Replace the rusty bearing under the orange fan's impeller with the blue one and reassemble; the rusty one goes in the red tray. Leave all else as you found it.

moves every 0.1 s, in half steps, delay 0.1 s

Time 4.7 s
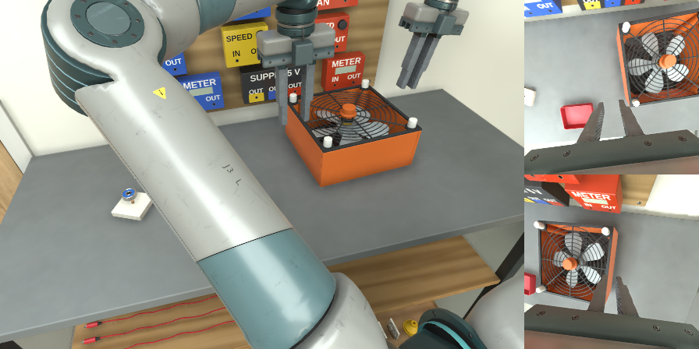C541 R576599438479598494594522527007e661546396 L513596399500600500596501528034e461531331

R344506459492496534500e437534527 L581530494
R365504466492498529500e444532523 L550518494501498498500
R394502471495498524500e455528518
R435500483
hold
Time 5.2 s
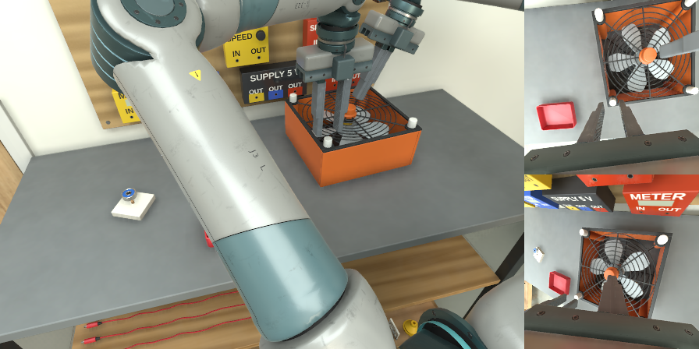C541 R547601431460591488587542527000e650552401 L528602398500600500595500530034e469529337

R489498495
R497498496499500502500
hold
hold
hold
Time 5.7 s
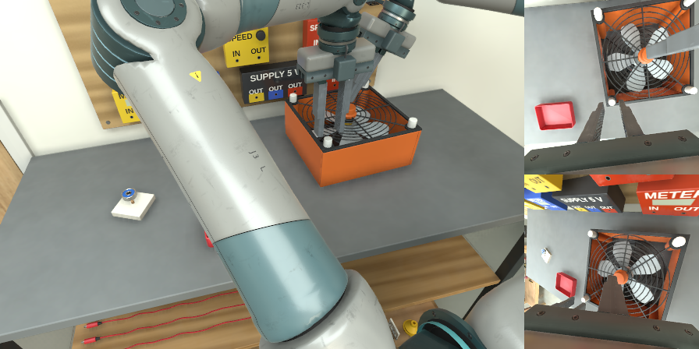C541 R543601430457589487585545527000e648553401 L528602398500600500595500530034e469530337

hold
R502498496
R502496496 L502496496
hold
R502496496
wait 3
R501510498 L501514498
R500522500 L501530498
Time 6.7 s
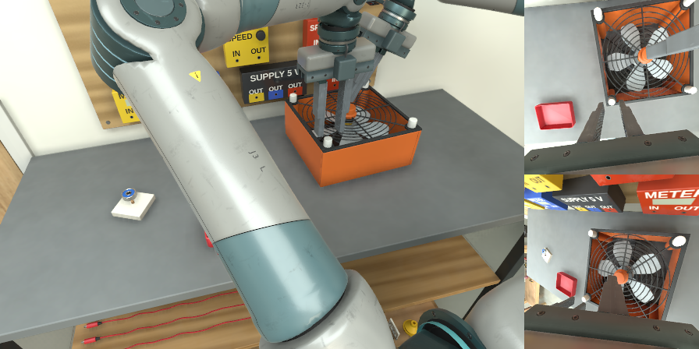C541 R543601430457589487585545527000e648553401 L528601398500600500595500530034e469529337

R500530500 L501542498
R500530500 L501544498
R499526497 L501532498
R499522497
R499522497500500500500
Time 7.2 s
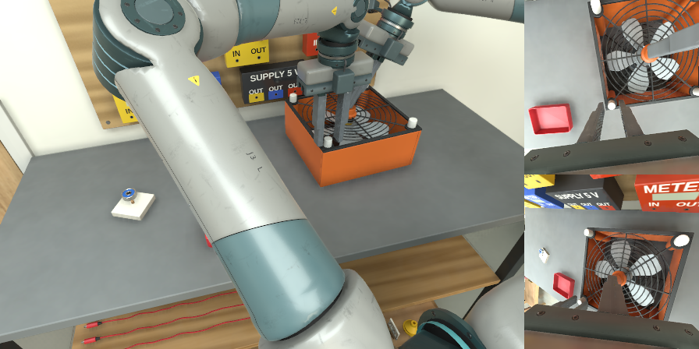C541 R543605430457589487585545527000e649555402 L529608398500600500595500530034e467532338

hold
hold
L499500502499500502466
hold
hold
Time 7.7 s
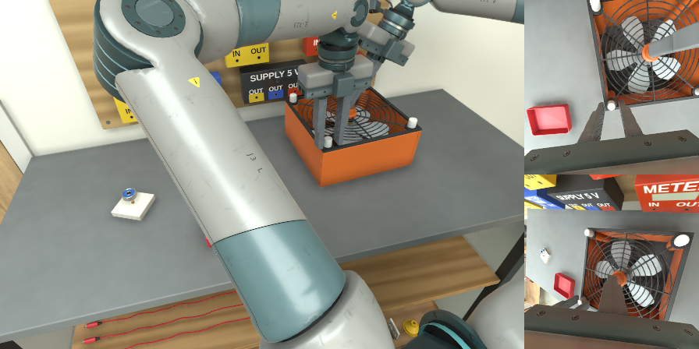C541 R543605430456589487584546527000e649556402 L529609398500600500595500530020e467533339

L498498499500500500500
hold
hold
L501490498
L502482496
L502470496
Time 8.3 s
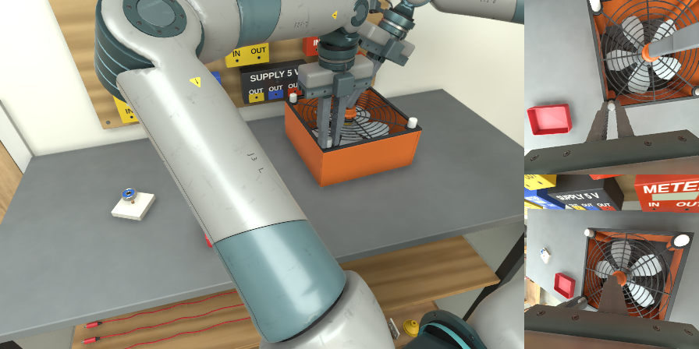C541 R543605430455589487584547527000e649556402 L529609398500600500595500530016e468533339

L502458496
L502442496e511476488
L496436498
L467456503
L437484509
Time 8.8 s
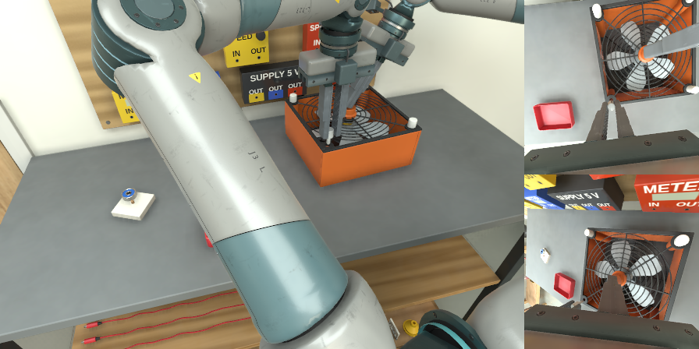C541 R543605430455589487584546527000e649556403 L528601397500600500595500530016e468529336

L413528512
L406572513e440548490
L419608511e445556499
L437624509e453558505
L462614505
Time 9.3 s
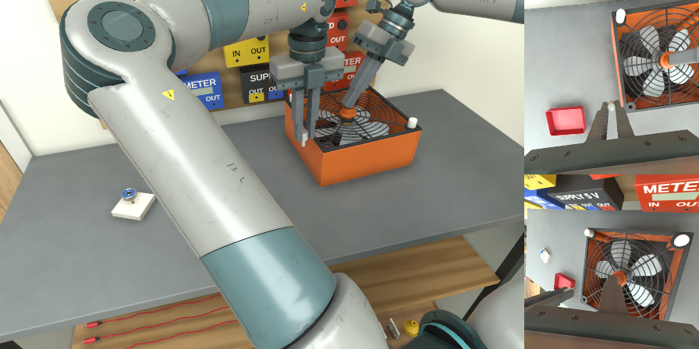C541 R543605430456589487584546527000e649556402 L514608400500600500595500530016e460536334

L479594503
L491558500
hold
hold
hold
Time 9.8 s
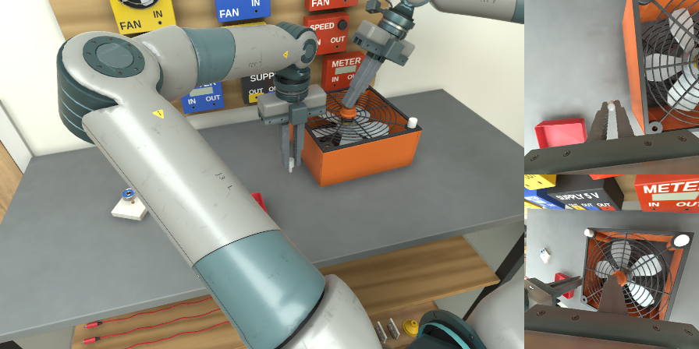C541 R543605430456589487584546527000e649556402 L509625400500600500595500530016e455543336

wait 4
L502500501
hold
hold
L499512502
L499522502
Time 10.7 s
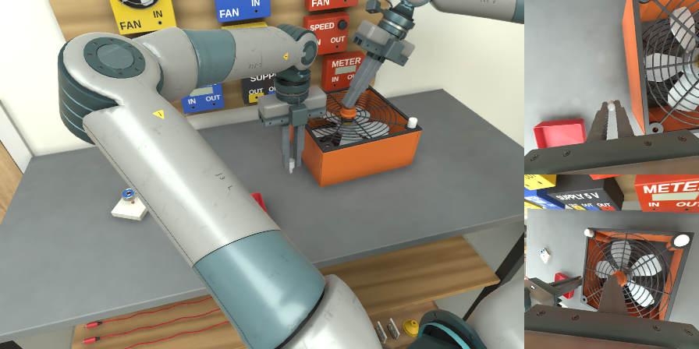C541 R543605430456589487584546527000e649556402 L509625400500600500595500530016e455544337

L499530502
L500528500
L500520500
hold
hold
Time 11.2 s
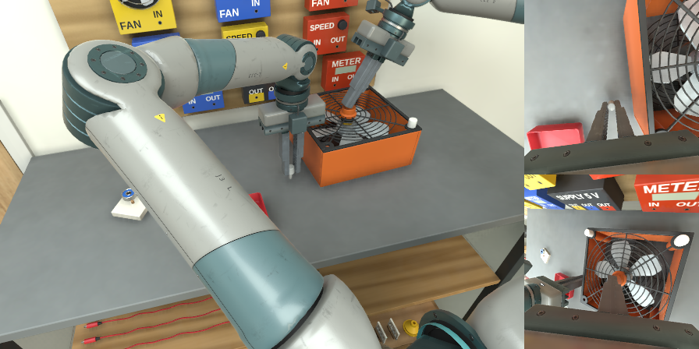C541 R543605430456589487584546527000e649556402 L509631401500600500595500530016e454546338

L500500500500500500519
hold
hold
hold
hold
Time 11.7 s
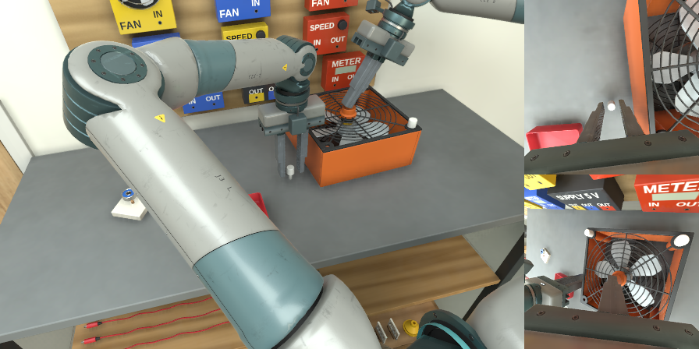C541 R543605430456589487584546527000e649556402 L509631401500600500595500530035e454546338

L500488500
L500474500e504488496
L500456500e507478490
L502440501
L503426508
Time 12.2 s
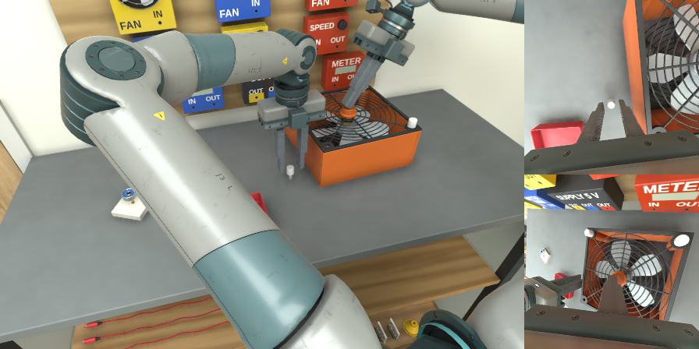C541 R543605430456589487584546527000e649556402 L509625401500600500595500530035e455543337

L502416523
L503412551
L506414577e557480538
L510426601e574488557
L510438617e585500572
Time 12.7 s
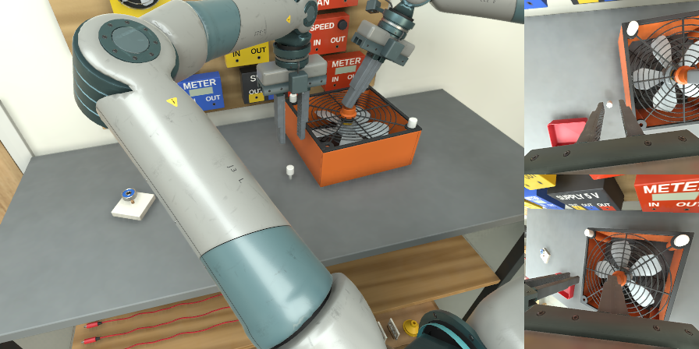C541 R543605430456589487585546527000e649556402 L510610409500600500595500530035e460540338

L512452627e595514583
L512464632e603526590
L511476629e611536592
L510484626
L509494607
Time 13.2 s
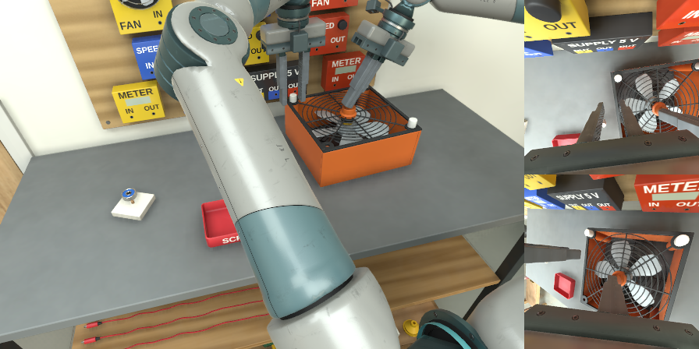C541 R543605430456589487584546527000e649555402 L512602434500600499595500530035e478542354

L507502584
L503506551
hold
hold
hold
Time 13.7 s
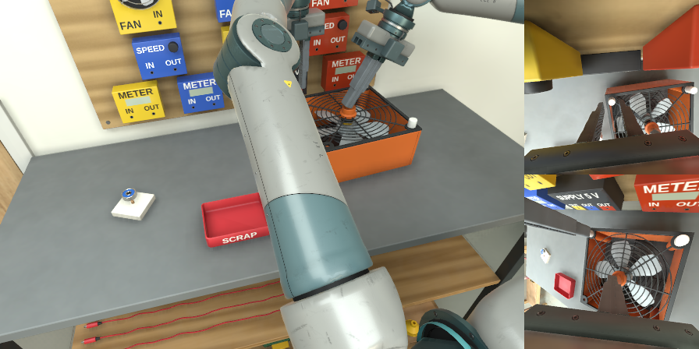C541 R543605430455589487584547527000e649555402 L513602447500600499595500530035e494549365

hold
hold
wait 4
L499516497
L499532497
L499546497
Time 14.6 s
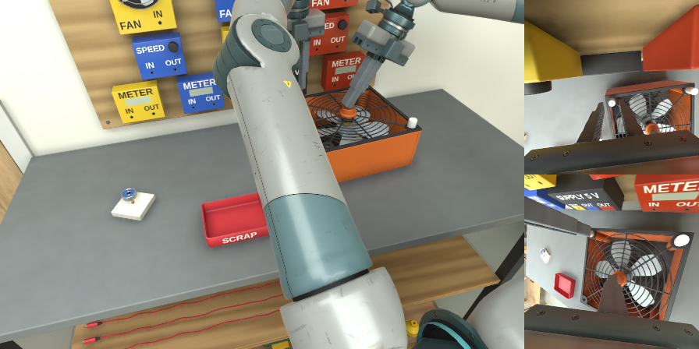C541 R543605430455589487584547527000e649556402 L513603447500600500595500530035e493550365

L501548498
L501536498
hold
hold
hold
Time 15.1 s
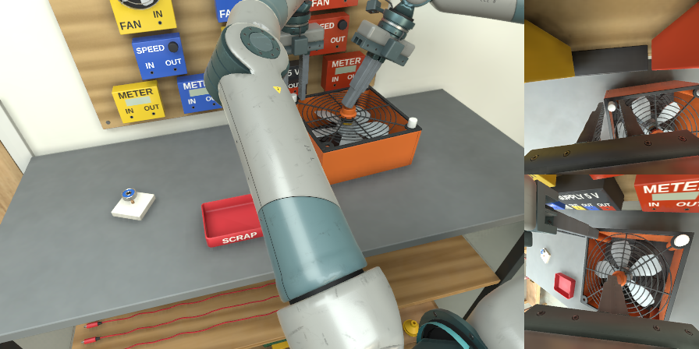C541 R543605430455589487584546527000e650555402 L513610447500600500595500530035e491552365

hold
L498500499500500500465
hold
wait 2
L498494499
L498486499
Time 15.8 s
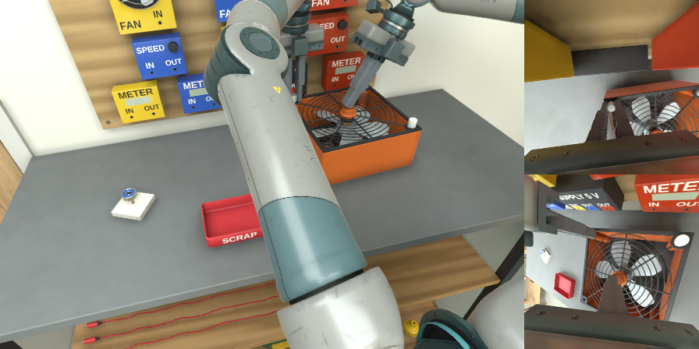C541 R543605430455588487584547527000e650556402 L513610447500600500595500530016e491552365

L498476499
L499466497
L499450497
L499438497
R499516497 L485448490
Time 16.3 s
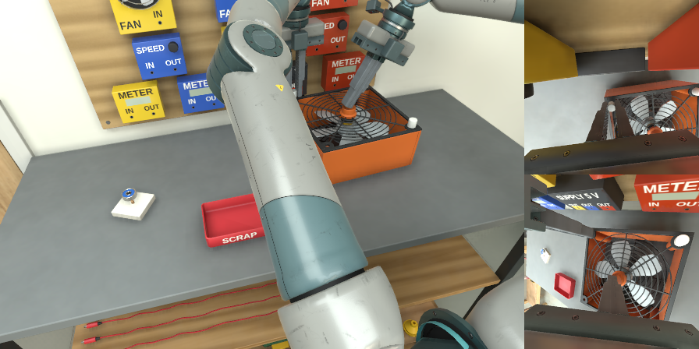C541 R543605430455589487584546527000e650555402 L513604447500600500595500530016e493550365

R499504497 L462478477
R499486497 L440514463e432490466
R499464497 L428554452
R504448509503500495500 L432588452
R517444529506500487500 L445612459
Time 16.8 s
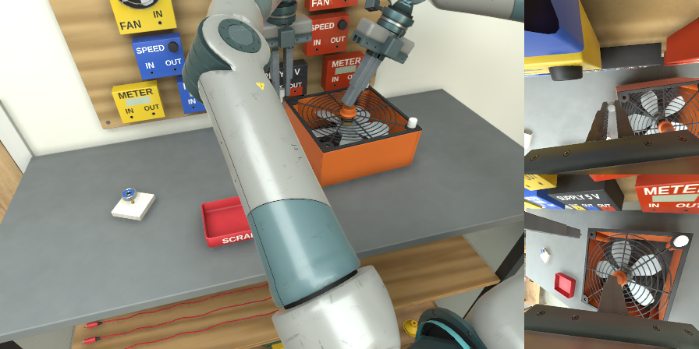C541 R543603430457589486585546527000e649555402 L504605442499600500595501530016e485547361

R534462553511500479535e451466486 L462614469
R546482577515500470500 L478600482
R556498593518502464500 L489570490
R560510599520502461500 L496538494
R561516600520502461500
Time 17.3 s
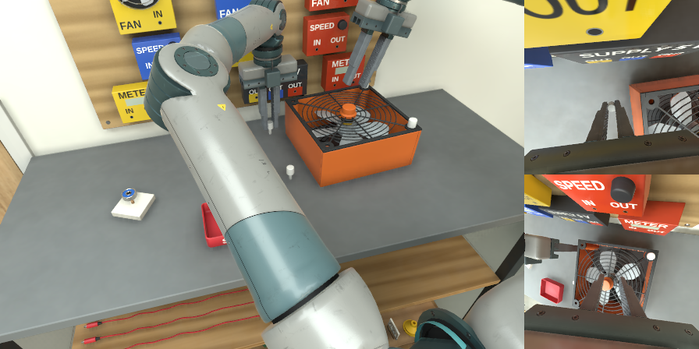C541 R551598445474597495592526530035e637548399 L497625438500600500595500530016e470555357

R561518598520502461500
R554518588517502466500 L501500498
R545516570514502471500
R532512547512500481500
R519506525
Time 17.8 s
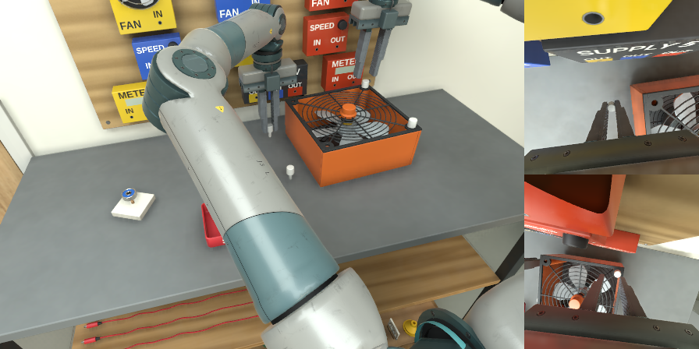C541 R560601460495600504595504530035e626549399 L497626438500600500595500530016e470555356

hold
hold
R501500498501500498500
hold
hold
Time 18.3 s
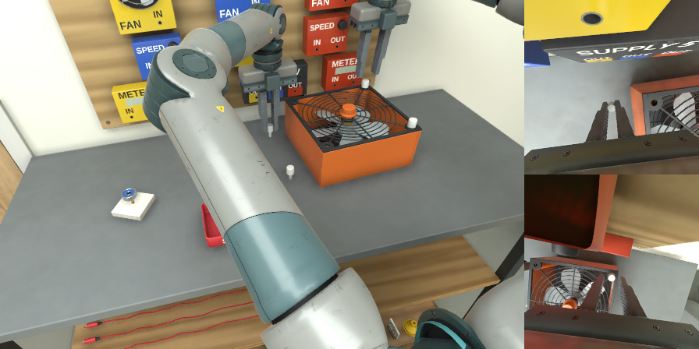C541 R562602463498600507595500530035e623550399 L497626438500600500595500530016e470555357

hold
hold
hold
L504498497
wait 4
L501510498e504504504
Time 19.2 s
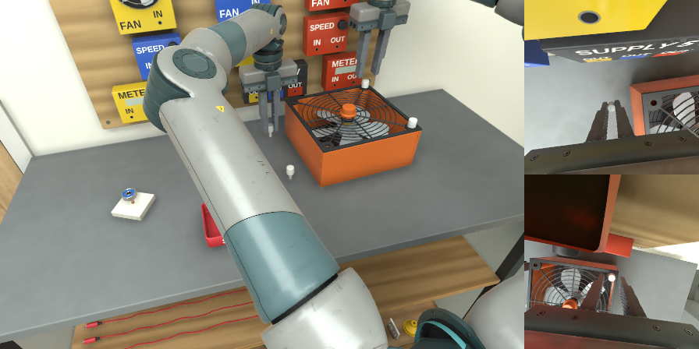C541 R562602463498600507595500530035e623550399 L498626438500600500595500530016e470555357

L501522498
L501530498
L501530498
L501522498
hold
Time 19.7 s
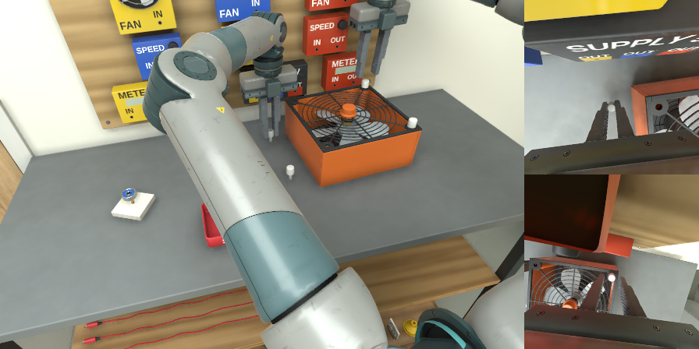C541 R562602463498600507595500530035e623550399 L498631438500600500595500530016e470556357

hold
L501498498500500500519
hold
hold
hold
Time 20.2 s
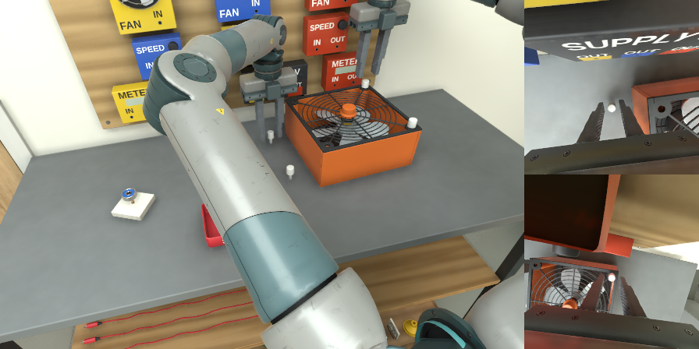C541 R562602463498600507595500530035e623550399 L498631438500600500595500530035e469557357

L502496496
L502486496
L501472498
L501454498
R504500497 L501438498
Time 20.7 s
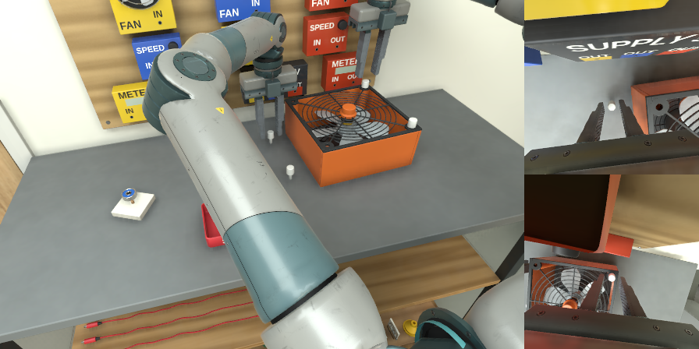C541 R562602463498600507595500530035e623550399 L498629438500600500595500530035e470556357

R504514497 L506422496501500498500
R504528497 L513406496502498496465
R502542496 L532392494504500493500e526458493
R501544498 L556386490505500487500e529456492
R504532497 L587394488506500479500e521462488
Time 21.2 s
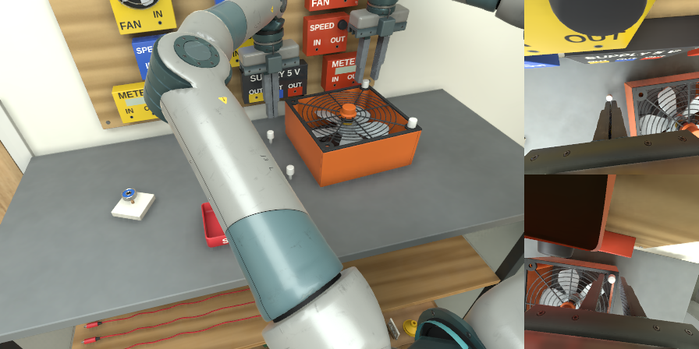C541 R562606463498600507595500531035e625551400 L500613437502600501595497530000e472550355

R503516499499500502465 L614412483508500471500e512474490
L633440480511500465500e498486490
L645464479513500462500e487498491
L650486477514500460500e480510495
L650502477512500459500e479520498
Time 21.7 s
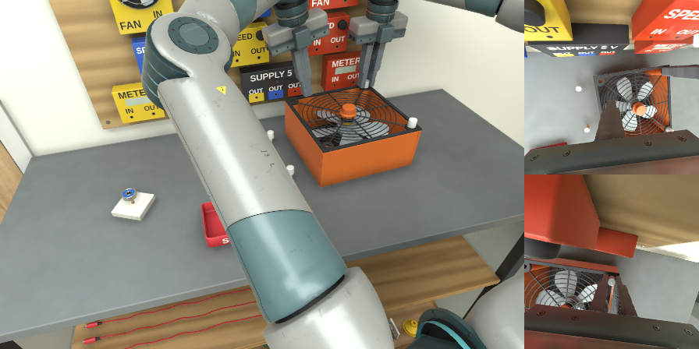C541 R562609463498600506595500530016e626553401 L523599434523597508593476529000e473544352

L636520479510500462500
L612532482509500469500
L576538487506500479500
L542540492
L520534496
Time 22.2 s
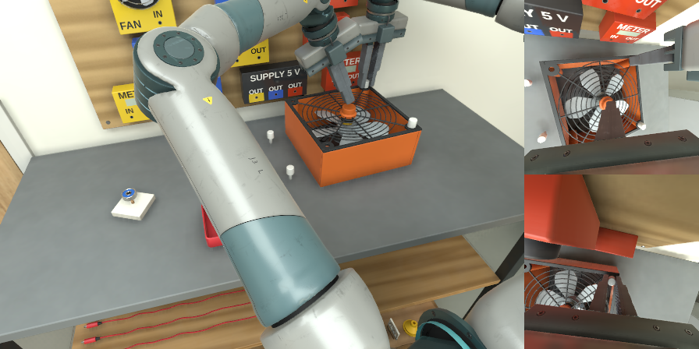C541 R562609463498600506595500530016e626553401 L547604431542590514585455527000e469548352

L507530499
L505524498
hold
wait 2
R501492498
R502482496
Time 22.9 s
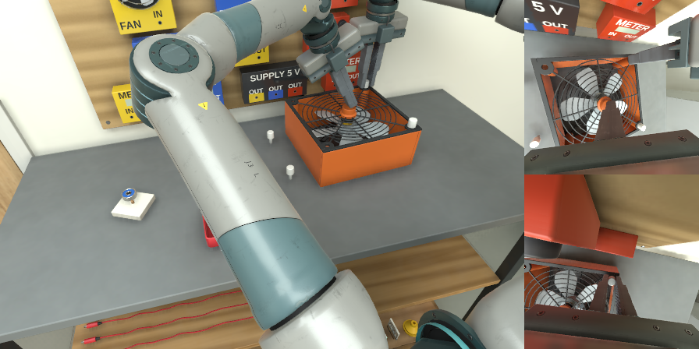C541 R562609463498600507595500530016e626553401 L547605431544589515585454527000e468550352

R502472496
R502458496
R502442496
R506438496
R532462494e515478492
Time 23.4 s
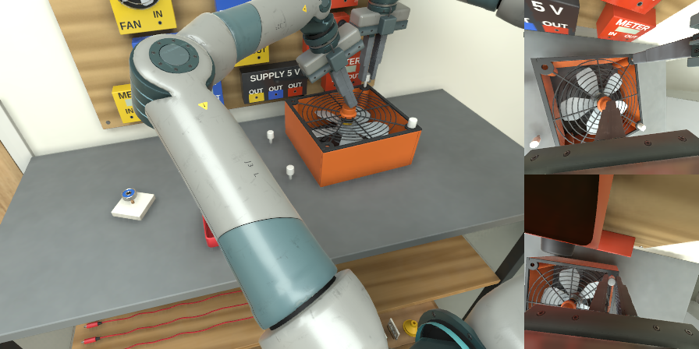C541 R562603462497600506595501531016e625551400 L547605431544589515585454527000e468550352

R562492493
R586534489
R593572489
R580606489
R561622490
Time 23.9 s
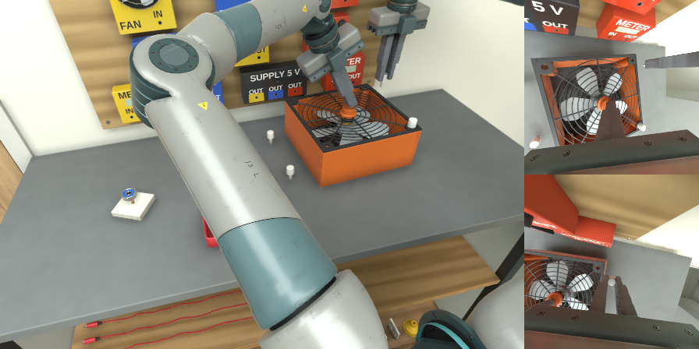C541 R576609461498600507595500530016e642550400 L547605431544589515585454527000e468550352

R539610493
R523588494e531536514
R511554496
R505528498
hold
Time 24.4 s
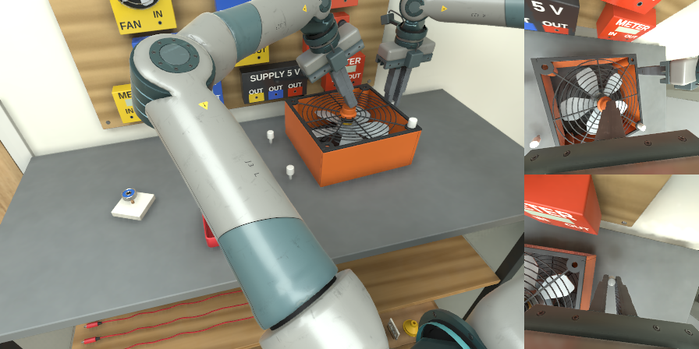C541 R581625460498600506595500530016e649556403 L547605431544589515585454527000e468550352

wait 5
R500500500
hold
hold
R502512501
R502522501
R502530501
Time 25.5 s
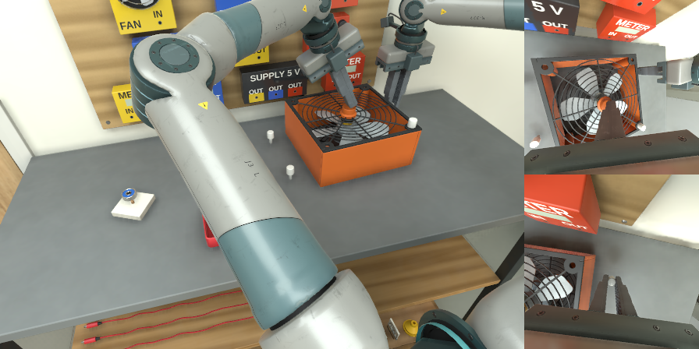C541 R581626460498600506595500530016e650556403 L547605431544589515585454527000e468550352

R502530501
R502522501
hold
hold
R500500500500502500519
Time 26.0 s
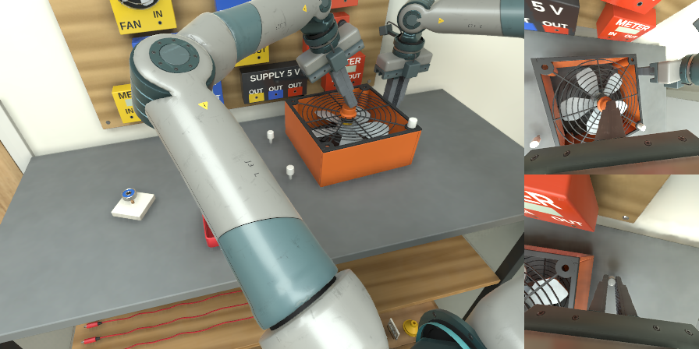C541 R581631460498600506595500530016e650559404 L547605431544589515585454527000e468550352

hold
hold
hold
hold
R503488499
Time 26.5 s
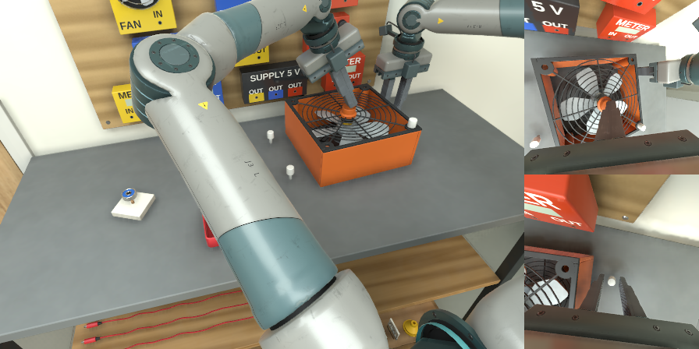C541 R581631460498600506596500530035e650559404 L547605431544589515585454527000e468550352

R503474499
R501456498
R501440498
R500426491
R499414479e491456482
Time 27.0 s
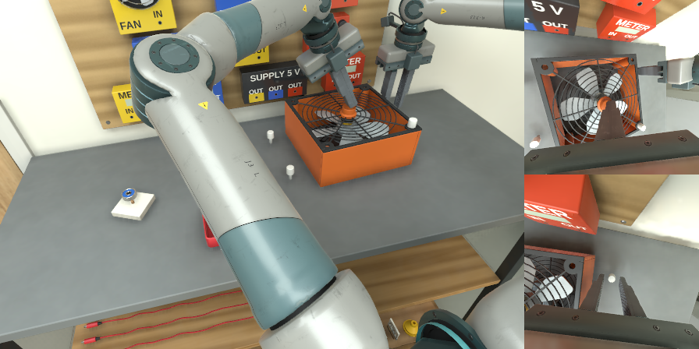C541 R581624460498600506596500530035e650557403 L547605431544589515585454527000e468550352

R499410453498500499500
R497408427
R494420401496500498500
R493434385495500497500
R492452373e527452469
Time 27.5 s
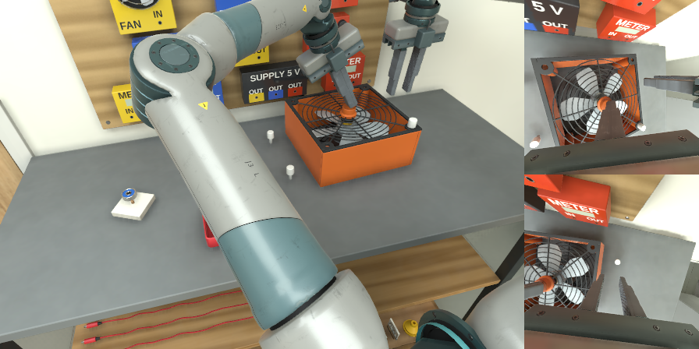C541 R580607448498600506596500530035e652546398 L547605431544589515585454527000e468550352

R491464366492500498500e527456469
R492478364492500498500e526462471
R493488367492500498500e522470475
R494498387e515478483
R496504415494500499500e510486489
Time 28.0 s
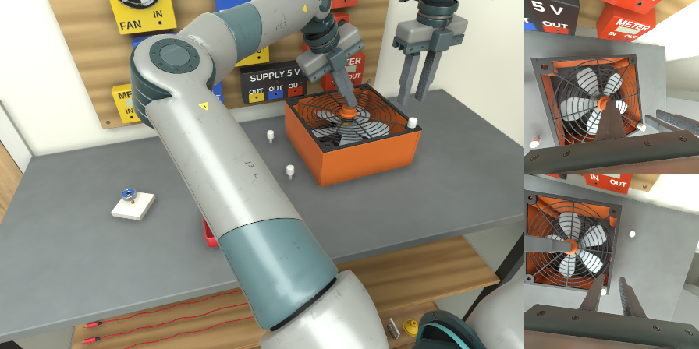C541 R578601422500600503595500530035e658537391 L547605431544589515585454527000e468550352

R497506447
hold
hold
hold
hold
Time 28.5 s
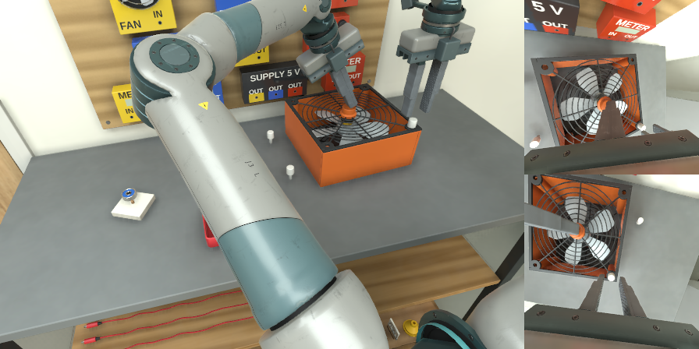C541 R577602414500600500596500530035e659535390 L547605431544589515585454527000e468550352

hold
R502516501
R500532500
R501544498
R501546498
R503534499
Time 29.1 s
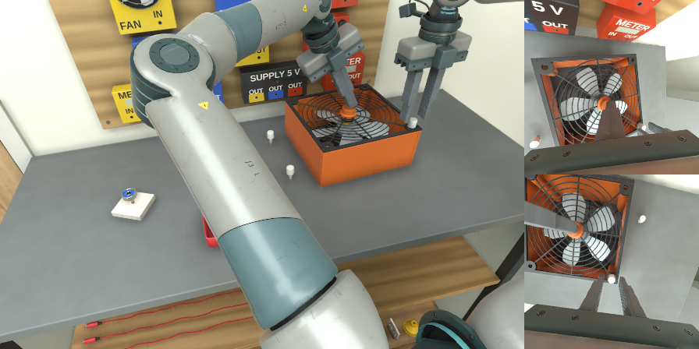C541 R577606414500600500595500530035e659537391 L547605431544589515585454527000e468550352

R502520501
hold
hold
hold
R501500498500498500465
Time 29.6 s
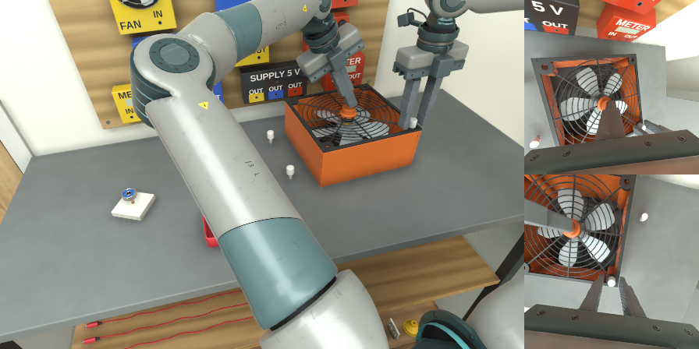C541 R577610414500600500595500530035e660539392 L547605431544589515585454527000e468550352

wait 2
R500500500500500500500
R500494500
R500486500
R500476500
R500466500
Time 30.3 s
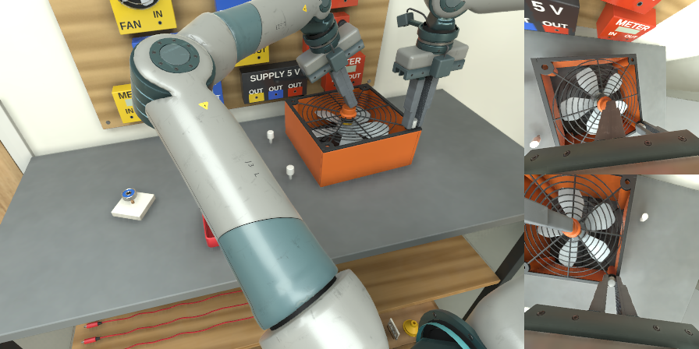C541 R577610414500600500595500530016e660539392 L547605431544589515585454527000e468550352

R501452498e497480487
R501440498e496474482
R504452484 L505518498
R510476458 L505504498
R515512434 L505482498
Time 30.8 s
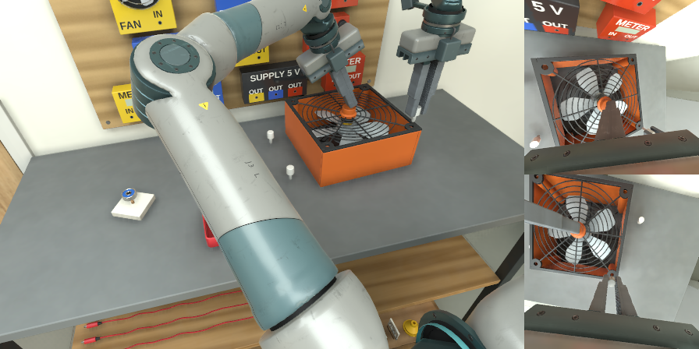C541 R577601413500600500595500530016e659535390 L547605431544589515585454527000e468550352

R518554420e529504496 L505458498e517482502
R516588423e523516507 L503448499499500506500e530470502
R514612436e515530519 L497460496495500518500
R509614455e505538525 L494486495491500531500
R506600474e500538527 L493504496487500540500
